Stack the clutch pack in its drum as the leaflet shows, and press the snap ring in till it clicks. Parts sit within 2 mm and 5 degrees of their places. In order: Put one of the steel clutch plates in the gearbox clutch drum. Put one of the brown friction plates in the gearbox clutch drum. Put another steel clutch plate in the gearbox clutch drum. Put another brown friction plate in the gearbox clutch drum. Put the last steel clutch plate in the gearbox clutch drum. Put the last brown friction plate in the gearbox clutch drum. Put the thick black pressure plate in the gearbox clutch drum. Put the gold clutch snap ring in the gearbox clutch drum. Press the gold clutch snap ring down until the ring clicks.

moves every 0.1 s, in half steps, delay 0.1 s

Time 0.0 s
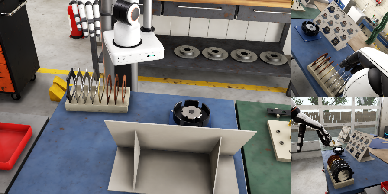C537 R445639562501600500527500404136t521485675i530648677m506649678r482650673l460647646e492577675

hold
B501502499
B504508496
B509517492
B514526488
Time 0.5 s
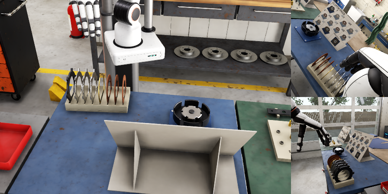C537 R446639562501600500527500404136t521485675i530648677m506649678r482650673l460647646e493577675

B518533484
B521540480
B524546477
B527550476
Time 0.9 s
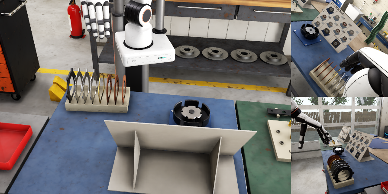C537 R458639560501600500521500402136t521484675i530648677m506649678r482650673l460647646e509576670

B530555473
B531558471
B532559471
B533559471
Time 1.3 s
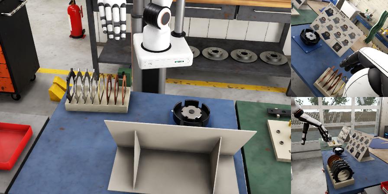C537 R476639555501600500513500401136t521484675i530648677m506649678r482650673l460647646e535577661

B533559470
B531558471
B529555473
B527551475
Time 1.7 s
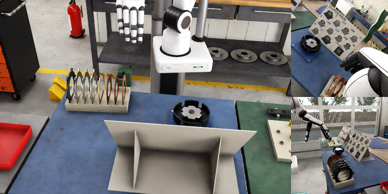C537 R493639548501600500505500400136t521484675i530648677m506649678r482650673l460647646e563577648

B524544478
B520538481
B516531485
B513524488
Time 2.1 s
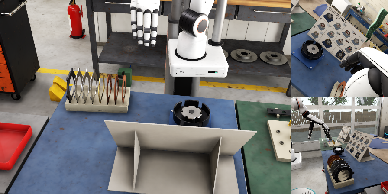C537 R508639541500600500498500400136t521484675i530648677m506649678r482650673l460647646e584577637

B509517492
B504508496
hold
hold
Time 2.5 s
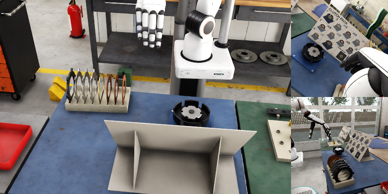C537 R512639539500600500496500400136t521484675i530648677m506649678r482650673l460647646e591577632

hold
hold
hold
Rt500497499i500504498m500501499
Rt500487495i500517492m500509495r500505498l500501499
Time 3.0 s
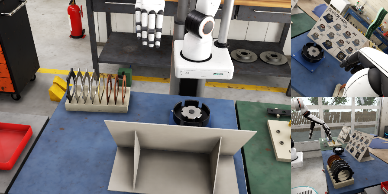C537 R511639539501600500496500400136t521484675i530648677m506649678r482650673l460647646e591577632

Rt500475486i500525484m500516488r500514491l499509494
Rt501470478i500527478m500525480r500525482l498516488
Rt499477481i500520479m500523480r500529475l497527477
Rt496488488i500512486r500521481l496525475
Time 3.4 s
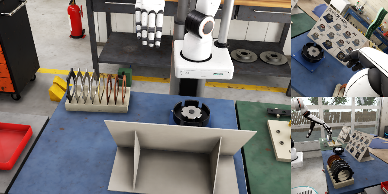C537 R511639539501600500496500400136t522459662i530673662m506666665r482664663l460653642e591577632

Rt500495494m500510490r500510489
Rm500506495r500504496l498508490
Rt502501500i500498502m500500501r500498502l501499501
R491498497499500504500t500507505i500492508m500492509r500492508l503491510
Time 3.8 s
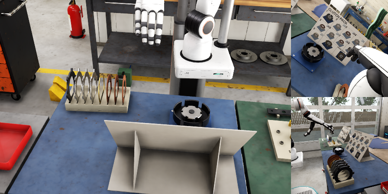C537 R511639539501600500496500400136t521447649i530685648m505684649r482685644l457676620e591577632

R478498491497500509500t500510510i500488512m500488512r500487512l503488513
R457496485496500515500t500512512i500488512m500488512r500488512l502488511
R436494478493498521500t500510509i500488511m500488511r500489510
R414490470491500530500t500511506i500487510m500488510r500489510l500494505
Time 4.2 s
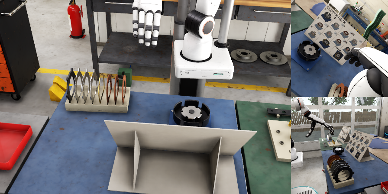C537 R506638538494600498496498400136t522457659i530673660m505673661r482673656l460662635e590576631

R395488465490500536500t500509505i500488509m500492506r500489508l499498501
R384486462490502540500i500494504m500494504r500494504l499500500
R378486463492504540500t500503502i500496502m500496502r500496502
R378488463494504537500t500502501
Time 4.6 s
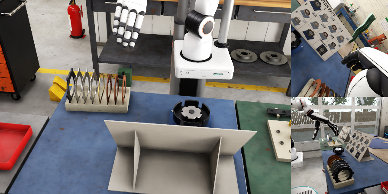C537 R483636530471595492497491400136t522470667i530659671m506661671r482661666l460655640e583574626

R378492463496504537500t500504502
R389498468495504533500t500504502i500497502m500498501
R406500473497504529500t500496497i500501500m500499500
R430500481498502523500t500501501i500501500m500501500
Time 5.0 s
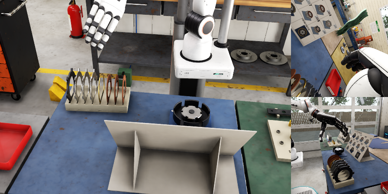C537 R456634522450586491497488401136t521474669i530657672m506658673r482659667l460656640e570572618

R455500487499502516500m500501500
R479498493t503504502
Rt500502501
R500498502
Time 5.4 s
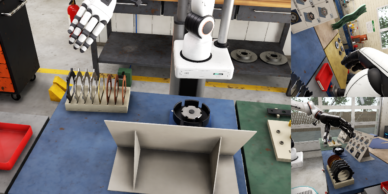C537 R444634518441580492496487401136t522475670i530658672m506658673r482659667l460656640e565572614

hold
R500498502500500502500
R502502500
R502514500e500516500
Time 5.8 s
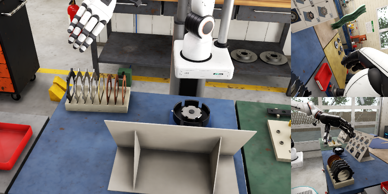C537 R444634519440579492496487401136t521475670i530658672m506658673r482659667l460656640e565572614

R502528500e500532500
R500540500e500542500
R500546500e500542500
R502550502e500542500
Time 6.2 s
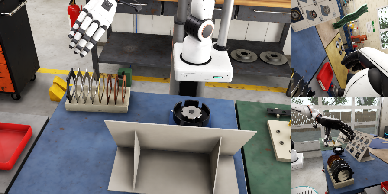C537 R444640518439579492496487401136t521475670i530658672m506658673r482659667l460656640e565578614

R502548502e500540500
R500538502e500540500
R500536500e500540500
R502538500e500540500
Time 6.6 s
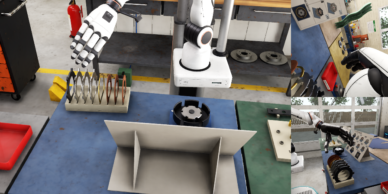C537 R444650518439579492496487401136t521475670i530658672m506658673r482659667l460656640e565587614

R502540500e500540500
R500540502e500540500
R500538502e500540500
R502536502e500540500
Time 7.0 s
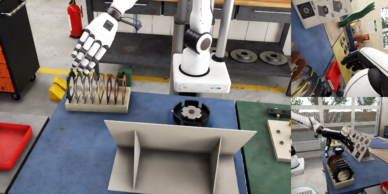C537 R444659518439579492496487401136t521475670i530658672m506658673r482659667l460656640e565596614

R502536500e500540500
R502534500e500540500
R500524500e500538500
R500510502e500522500
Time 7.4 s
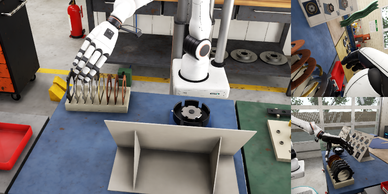C537 R444667518440579492496487401136t521475670i530658672m506658673r482659667l460656640e565605614

hold
hold
hold
hold
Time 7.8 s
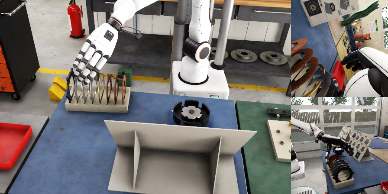C537 R444669518439579492496487401136t521475670i530658672m506658673r482659667l460656640e565608614

R502512502
R503528506
R501546508
R501560506498498498500
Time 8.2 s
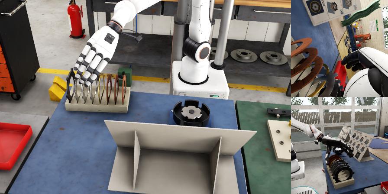C537 R444673519439579492496487401136t521475670i530658672m506658673r482659667l460656640e565608614

R501566504
R500564502
R500552498
R501542496
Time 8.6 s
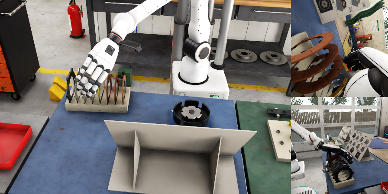C537 R444687519440580491497486401136t521475670i530658672m506658673r482659667l460656640e563608613

R501528496
R501516496
hold
hold
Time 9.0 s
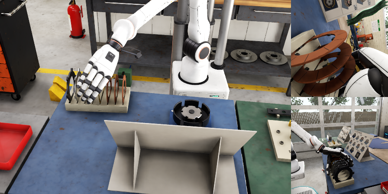C537 R444693518440580491497486401136t521475670i530658672m506658673r482659667l460656640e560608611

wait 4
R502498500
Rt500500499
hold
R500498500
hold
Rt500501501i500488505
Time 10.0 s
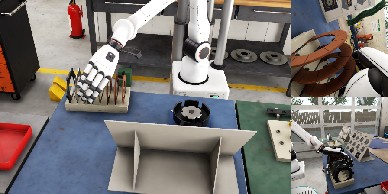C537 R444692518440580491497486401136t521475669i530658672m506658673r482659667l460656640e560608611

Ri500482506
Ri500482505
Ri500481504
Ri500481504
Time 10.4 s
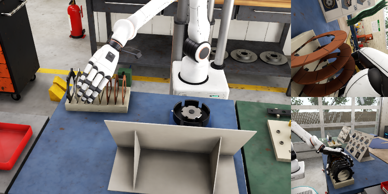C537 R444692518440580491497486401136t521475670i530648676m506658673r482659667l460656640e560608611

hold
Ri500481503
Ri499482503
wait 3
R502496502
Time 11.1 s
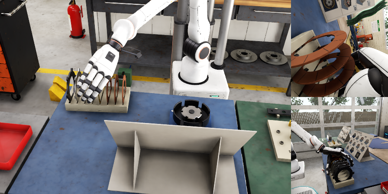C537 R444692518440580490497486401136t522473669i531643677m506658673r482659667l460656640e560608611

R502482502
R500464502
R500434500
R502408500
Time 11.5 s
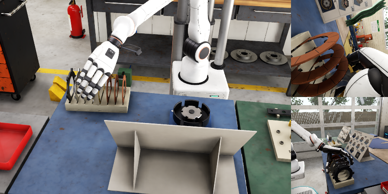C537 R444687518440580491497486401136t522472669i531643677m506658673r482659667l460656640e562608612

R502386500
R508378499
R539390491
R576414479
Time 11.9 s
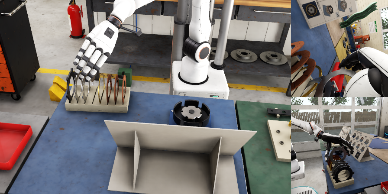C537 R446663518440580491497486401136t522472669i531643677m506658673r482659667l460656640e565608614

R605448471502500498500
R616476467503498491500
R614496465502494477500
R608506466504490461500
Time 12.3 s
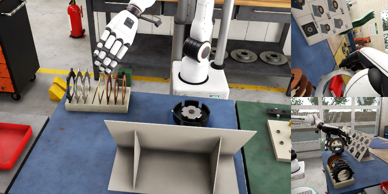C537 R469654512444582491497488401136t522472669i531643677m506658673r482659667l460656640e574608622

R598512468508488450500
R590518467509486444500
R584520468510486438500
R578522469510486436500
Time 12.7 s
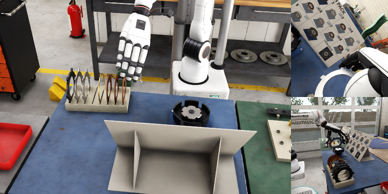C537 R492657505477597494503494400136t522472669i531643677m506658673r482659667l460656640e571608619

R576526469509484434500
R578530467509484432500
R574532468508486436500
R547520480505492459500
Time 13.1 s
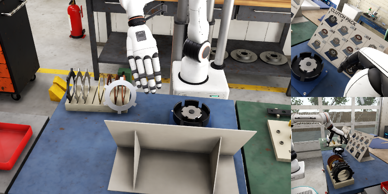C537 R511663499524597502513499401136t522476670i530626680m506658673r482659667l460656640e559609606

R517508493
hold
hold
R502498502500500500500
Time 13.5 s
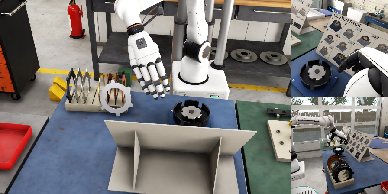C537 R516664497536593504515499401136t521476670i530626680m506658673r482659667l460656640e554610601

R502498502
hold
hold
hold
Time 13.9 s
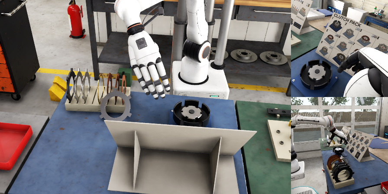C537 R516664497535593504515499401136t521476670i530626680m506658673r482659667l460656640e554610601

hold
hold
hold
hold
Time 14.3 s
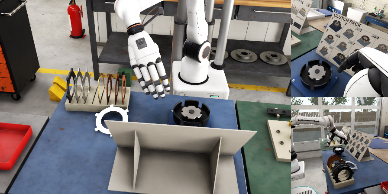C537 R516664497535593504515499401136t521476670i530626680m506658673r482659667l460656640e554610601

hold
hold
hold
hold
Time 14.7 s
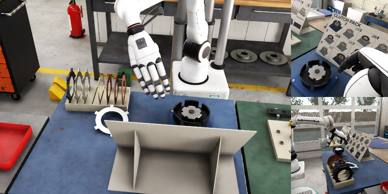C537 R516664497535593504515499401136t521476670i530626680m506658673r482659667l460656640e554610601

hold
hold
hold
hold
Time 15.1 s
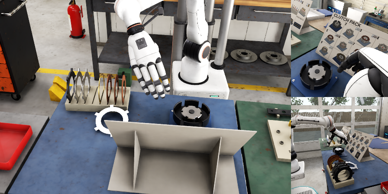C537 R516664497535593504515499401136t521476670i530626680m506658673r482659667l460656640e554610601

hold
hold
hold
hold
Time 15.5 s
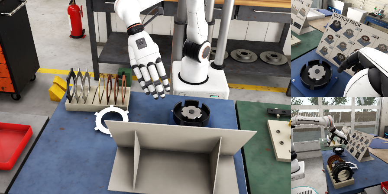C537 R516664497535593504515499401136t521476670i530626680m506658673r482659667l460656640e554610601

hold
Rt500501501i498505500m500481501r500493502l500499501
Rt500504503i495513499m500445491r500459502l501478510
Rt500507504i493518497m502414456r502411472l506431508
Rt501509504i494516496m503430436r503412436l510406470
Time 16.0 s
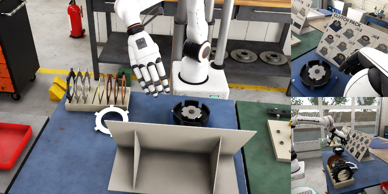C537 R516664497535593504515499401134t521477672i528633680m505632673r482644670l460650644e554610601

Rt500505502i496509498m503466449r502450430l507430437
Rm501493482r501490461l503472444
Rm500498493r501499492l501498473
Rr501500497l501501493
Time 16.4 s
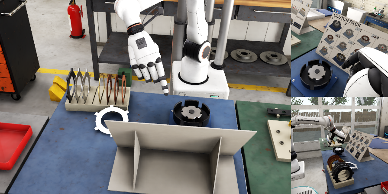C537 R516664497535593504515499401100t521485675i521649676m509562611r485558598l469554590e554610601

Rl501501496
Rr500500497
Rr500500497
hold
hold
